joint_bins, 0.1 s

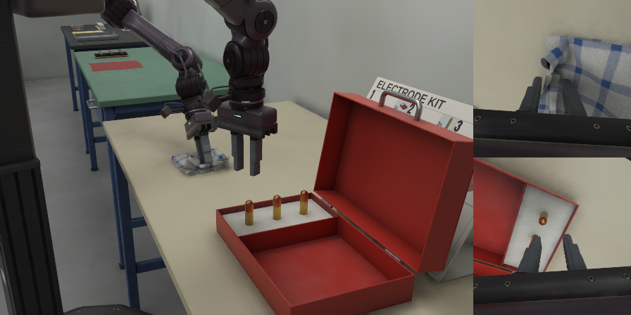R joints 79 108 -116 111 -54 -9 76, 228 -499 970, 0 0 -100, -24 97 0, 30. L joints 48 7 -98 68 -39 -9 127, 348 -147 846, -11 -50 -86, 16 84 -51, 29. Torso joints 917. Base. Camera -304 -1238 1333, 53 77 -35, 82 -57 -1

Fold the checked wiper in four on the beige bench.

128 128 128 128 128 128 128 70 128 128 128 128 128 128 128 76 128 128 128 128
